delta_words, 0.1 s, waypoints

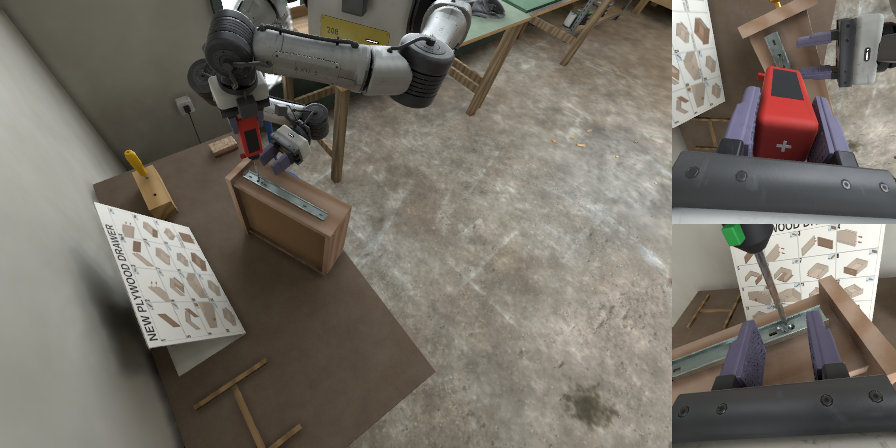R -142 606 562, -67 20 -72, -73 4 69, 40. L -168 442 528, -10 98 17, 89 1 46, 42. Base. Camera 1700, 4 85 53, 100 -5 0

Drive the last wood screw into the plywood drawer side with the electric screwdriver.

R up 1 near 1 tipaway 0 L right 2 down 3 away 1 tipaway 0 close 10 B500500500
